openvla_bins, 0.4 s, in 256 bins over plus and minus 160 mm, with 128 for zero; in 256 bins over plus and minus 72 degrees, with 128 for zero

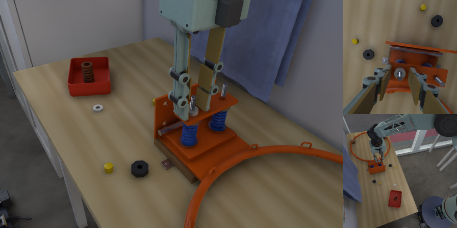R 41 -24 544, -5 78 62, 80 -34 49, 41. Camera 465, 5 -78 -62

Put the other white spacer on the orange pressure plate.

128 97 105 128 128 128 60
